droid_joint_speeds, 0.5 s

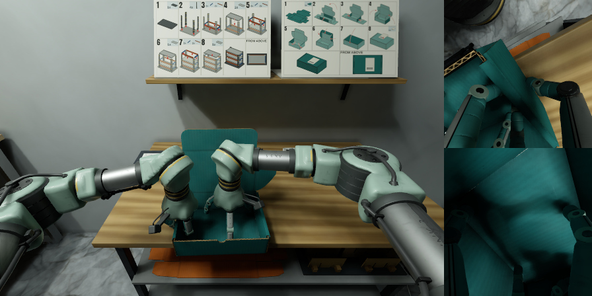R joints 91 14 -97 89 -120 100 102, 508 -21 15, 0 0 -100, -52 85 0, 142, tips 0 -79 147, 69 40 147, -69 41 147. L joints 80 30 -81 109 -141 119 129, 474 112 29, 8 1 -100, -3 100 0, 8, tips 0 21 144, 6 -5 140, -5 -5 140. Torso joints 281. Base. Head 0 31. Camera 115 0 519, 86 0 -52, 0 -100 0

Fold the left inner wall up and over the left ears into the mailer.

[0.00, 0.00, 0.00, 0.00, 0.00, 0.00, 0.00, 0.09, 0.000, -0.002, 0.000, 0.000, 0.000, 0.000, 0.000, 0.000, 0.000, -0.05, 0.07, 0.03, 0.19, -0.14, -0.08, 0.13, 0.95, 0.000, -0.005, -0.001, -0.006, 0.003, -0.001, 0.005, 0.004, -0.001, 0.000, 0.000, 0.000, 0.000, 0.00, 0.00]
